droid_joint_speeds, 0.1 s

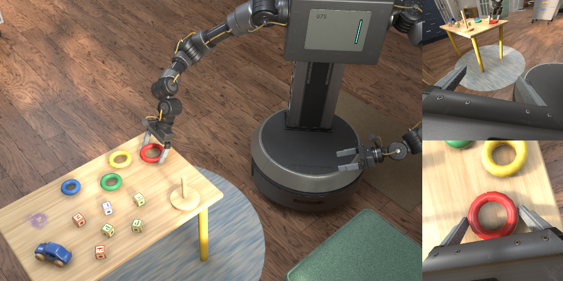R joints -20 50 21 92 -51 -48 -81, 364 -675 475, 31 -34 -89, -74 -67 0, 110. L joints 60 38 -128 99 19 18 -153, 384 65 507, 1 -95 -33, -95 9 -31, 110. Torso joints 487. Camera 1736 -315 1896, -71 -6 -70, -9 100 0

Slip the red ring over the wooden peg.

[0.01, 0.00, 0.02, -0.03, -0.05, 0.05, 0.02, 0.00, 0.00, 0.00, 0.00, 0.00, 0.00, 0.00, 0.00, 0.00, 0.000]
